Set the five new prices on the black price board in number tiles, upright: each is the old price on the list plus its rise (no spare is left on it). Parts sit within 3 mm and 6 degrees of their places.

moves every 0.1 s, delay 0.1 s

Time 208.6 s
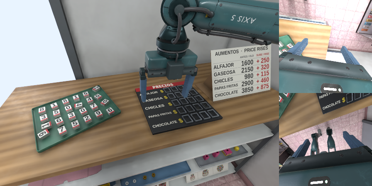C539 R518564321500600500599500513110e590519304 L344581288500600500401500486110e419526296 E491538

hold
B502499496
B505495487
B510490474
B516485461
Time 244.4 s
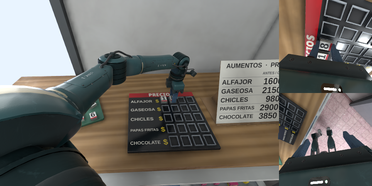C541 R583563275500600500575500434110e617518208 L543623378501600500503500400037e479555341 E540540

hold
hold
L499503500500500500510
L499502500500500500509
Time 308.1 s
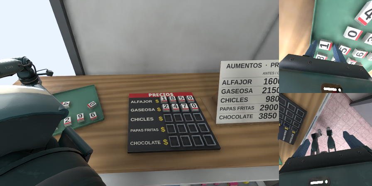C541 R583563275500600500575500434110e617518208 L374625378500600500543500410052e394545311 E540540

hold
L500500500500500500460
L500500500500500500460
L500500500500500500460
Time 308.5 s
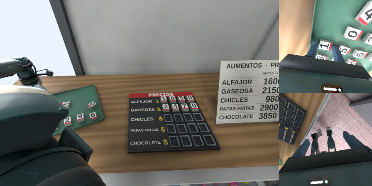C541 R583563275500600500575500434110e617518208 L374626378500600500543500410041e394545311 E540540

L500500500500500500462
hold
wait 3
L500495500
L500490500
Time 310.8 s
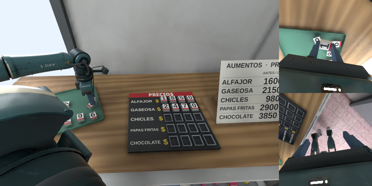C541 R583563275500600500575500434110e617518208 L448613364499600500524500403037e395542312 E540540

L564500489500505499500
L564500488500505499500
L564499488500505499500
L564499488500505500500e544499534
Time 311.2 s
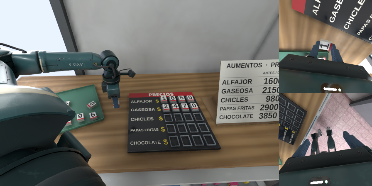C541 R583563275500600500575500434110e617518208 L476612359500600500517500401037e408543326 E540540

L564501488500505500500e550496533
L564503489500505499500e553499527
L564504489500505499500
L563505488500505499500
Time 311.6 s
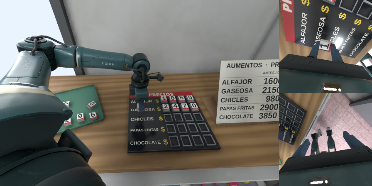C541 R583563275500600500575500434110e617518208 L504613354500600500509500400037e429542340 E540540

L559505489500504499500
L551506491500503500500
L536507494500503500500
L522506496500502499500
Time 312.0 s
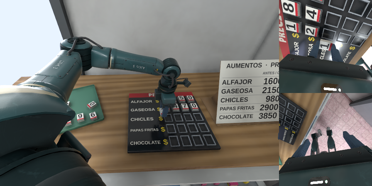C541 R583563275500600500575500434110e617518208 L528616349499600500504500400037e453545345 E540540

L509504498
hold
hold
hold
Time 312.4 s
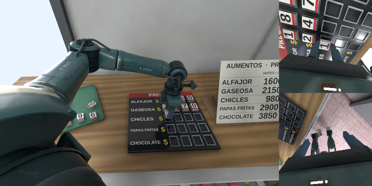C541 R583563275500600500575500434110e617518208 L532617348500600500502500400037e459546345 E540540

L501503501
L502506501
L501509500
L500509500
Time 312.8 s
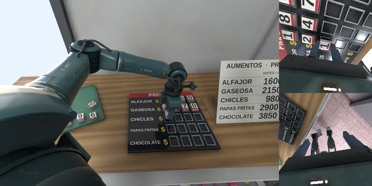C541 R583563275500600500575500434110e617518208 L532619348500600500502500400037e460547345 E540540

L500509500
L500508500
L500507500
L500506500
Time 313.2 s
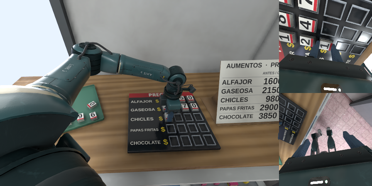C541 R583563275500600500575500434110e617518208 L532623349500600500502500400037e460548345 E540540

hold
hold
hold
L500502500500500500510
L500501500500500500509e500497500
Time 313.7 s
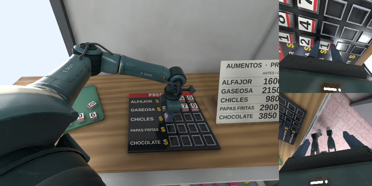C541 R583563275500600501575500434110e617518208 L532623349500600500503500400037e460549345 E540540

Le499497500
L500498500
L500494500
L500490500
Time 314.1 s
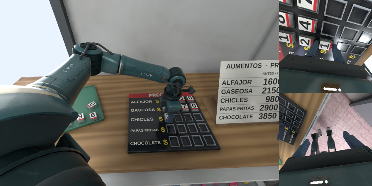C541 R583563275500600500575500434110e617518208 L532623349500600500503500400046e461549345 E540540

L500486500
L499483500
L493485502500498500500
L483488504500496500496
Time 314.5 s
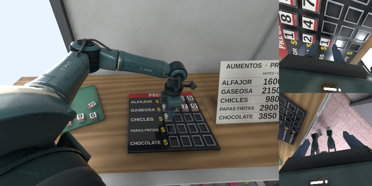C541 R583563275500600500575500434110e617518208 L532617349500600500503500400046e459546345 E540540

L467490507500492500500
L454491511499489500500
L446493513499487500500
L442495513500486500500
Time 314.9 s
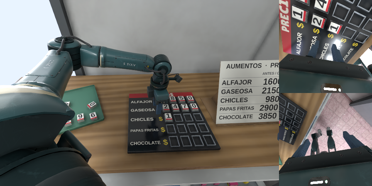C541 R583563275500600500575500434110e617518208 L516613353501600500516499401042e446544344 E540540

L441497513500486501500
L441499514500486501500
L442500514500486500500
L442500514500486500500
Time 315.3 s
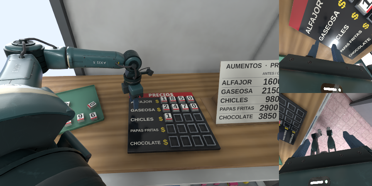C541 R583563275500600500575500434110e617518208 L490612359500600500537500407042e423543337 E540540

L441500513500486501500
L441501513500486501500
L441502513500486500500
L442504514500486500500e475501473
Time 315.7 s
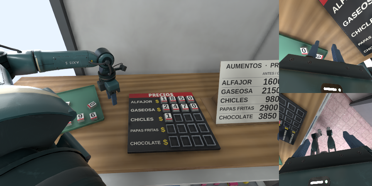C541 R583563275500600500575500434110e617518208 L464612365500600500556500417042e406543325 E540540

L447507513500487500500e482503477
Re500502500 L453509511500489501500e486503482
L467510507500492501500
L480509505500495500500
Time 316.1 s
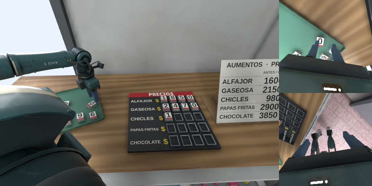C541 R583562275500600501575501434110e617518208 L443614370501600500570500429042e396542314 E540540

L491506502
hold
L500500500
L500500500
L500501500
L500505500
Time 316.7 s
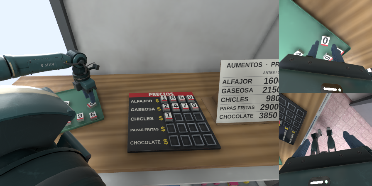C541 R583562275500600500575500434110e617518208 L439616371501600500572500431042e395542313 E540540

L499510500500499500500
L499514500
L500515500
L500513500
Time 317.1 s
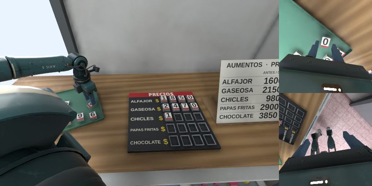C541 R583562275500600500575500434110e617518208 L439620371501600500573500432042e396542314 E540540

L500510500
L500507500
L500505500
hold
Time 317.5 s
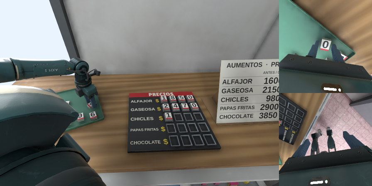C541 R583562275500600500575500434110e617518208 L439624371501600500573500432042e397542315 E540540

hold
L500500500500500500460
L500500500500500500460
L500500500500500500462
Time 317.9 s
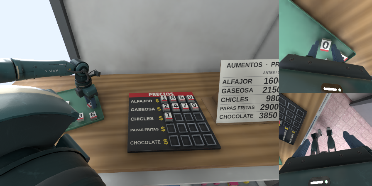C541 R583562275500600500575500434110e617518208 L439625371501600500573500432038e397542315 E540540

hold
hold
hold
L500495500
L500490500
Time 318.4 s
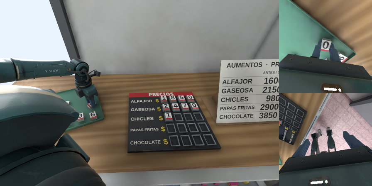C541 R583562275500600500575500434110e617518208 L439625371501600500573500432027e397542315 E540540

L500485500
L502483500
L507485498500499500500
L516488497500497500500
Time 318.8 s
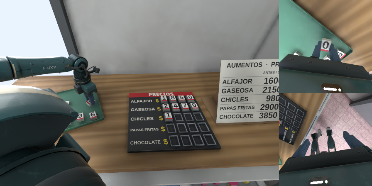C541 R583562275500600500575500434110e617518208 L439619371501600500573500432027e396542314 E540540

L532490494500493500500
L546491491499490500500
L554492489499489500500
L558493488500488500500
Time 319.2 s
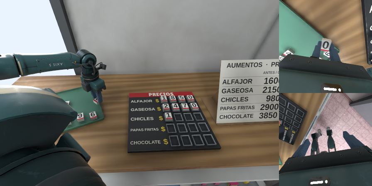C541 R583562275500600500575500434110e617518208 L452614368500600500579500439027e399542318 E540540

L558496488500488500500e528499528
Re500497500 L559498488500488499500e533497529
L559499488500487499500e537498529
L559498488500487499500e540499527
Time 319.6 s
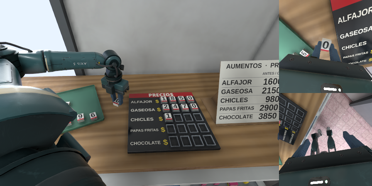C541 R583563275500600500575500434110e617518208 L477614362500600500589500454027e412543330 E540540

L558498488499488499500
L558499488499488500500
L559500488500487500500
L558500488500487499500
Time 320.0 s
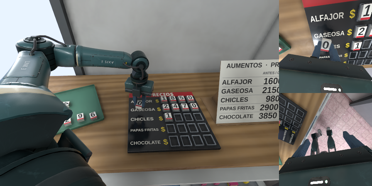C541 R583563275500600500575500434110e617518208 L503612357500600500596500472027e432542341 E540540

L558501488500488499500
L557504488500488499500e554502507
L553507489500489500500e553501503
L546507490500490500500
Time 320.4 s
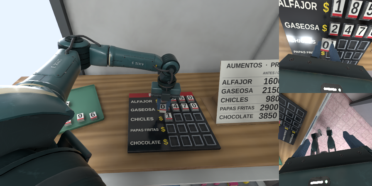C541 R583563275500600500575500434110e617518208 L528613352500600500600500491027e456544345 E540540

L533508493500493499500
L520508496500496499500
L508506498
L502502500
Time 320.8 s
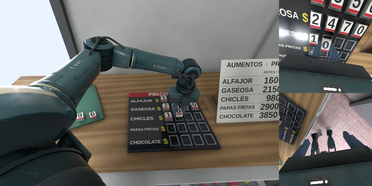C541 R583562275500600501575500434110e617517208 L544616348500600500600500502027e471545344 E540540

hold
hold
L500499500
hold
hold
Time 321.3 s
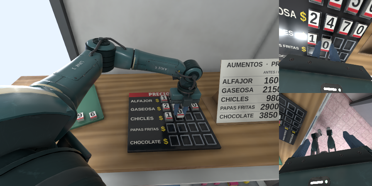C541 R583562275500600500575500434110e617517208 L544616348500600500600500502027e471545344 E540540

L500499500
hold
hold
hold
L500504501500499500500
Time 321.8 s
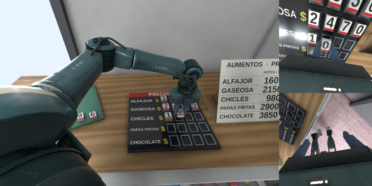C541 R583562275500600500575500434110e617517208 L544616348500600500600500502027e471545344 E540540

L500507502
L500509502500499500500
L500510501
L500510500
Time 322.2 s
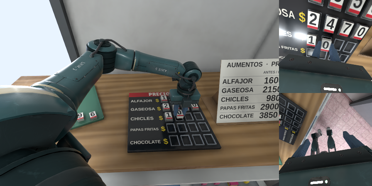C541 R583562275500600500575500434110e617517208 L544619349500600500600500503027e472546344 E540540

L500508500
L500506500
L500506500
L500504500
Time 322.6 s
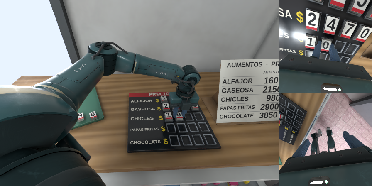C541 R583562275500600501575500434110e617517208 L544622349500600500600500504027e472548344 E540540

hold
hold
L500502500500500500510
L500501500500500500509
L500500500
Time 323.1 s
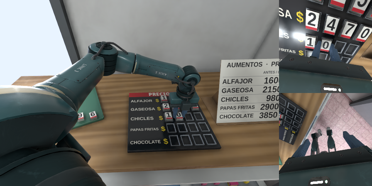C541 R583562275500600500575500434110e617517208 L544622349500600501600500504033e472548344 E540540

L500498500
L500494500
L500490500
L500486500
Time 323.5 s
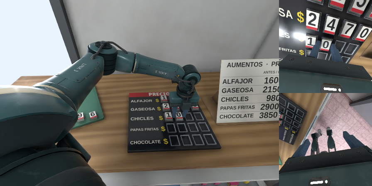C541 R583562275500600500575500434110e617517208 L544621349500600500600500503036e472547344 E540540

L499483500
L492485500
L482489500500498500506
L466491500500497500500
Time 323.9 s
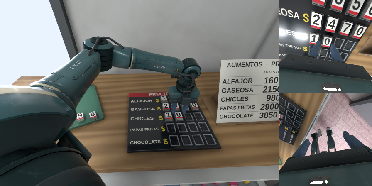C541 R583562275500600500575500434110e617517208 L542614349500600500600500504036e470544345 E540540

L451492500500496500500
L442492501500495500500
L438493501500494500500
L437497500499494500500e440495486
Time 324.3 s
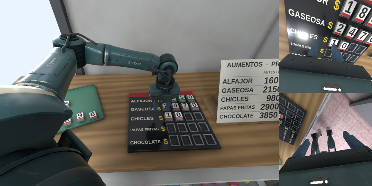C541 R583562275500600500575500434110e617517208 L520611349501600501599499511042e450542345 E540540

L437500500499495501500
L437501500500495501500
L436501500500494501500
L437500501500494501500
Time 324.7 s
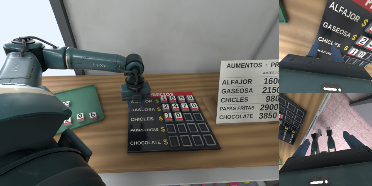C541 R583563275500600500575500434110e617518208 L492611349501600501598499519042e423542337 E540540

L437500501500495501500
L437500500500495500500
L437501500500494500500
L437503500499494501500
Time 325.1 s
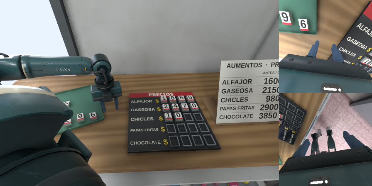C541 R583563275500600500575500434110e617518208 L465611350501600501596499527042e401542319 E540540

Re500500500 L438506501499495501500e474502456
L443508501500495501500e479503459
L451508500500496501500
L465509500500497501500
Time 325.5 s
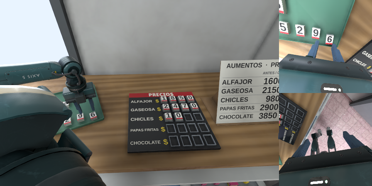C541 R583563275500600500575500434110e617518208 L439614350501600500594499535042e388543300 E540540

L479509500500498500500
L490505500
L496502500
hold
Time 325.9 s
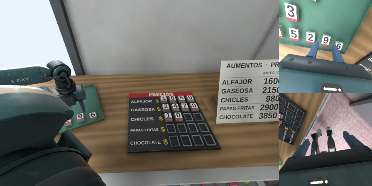C541 R583563275500600500575500434110e617518208 L431617350501600500593499537042e385542293 E540540

hold
L501500500
hold
L501500500
L501501500
hold
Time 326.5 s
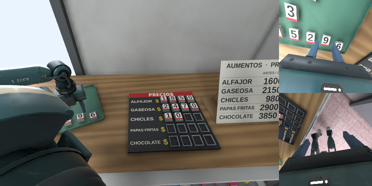C541 R583563275500600500575500434110e617518208 L431617350501600500593500537042e385542294 E540540

hold
hold
L500504501500499500500
L500509501
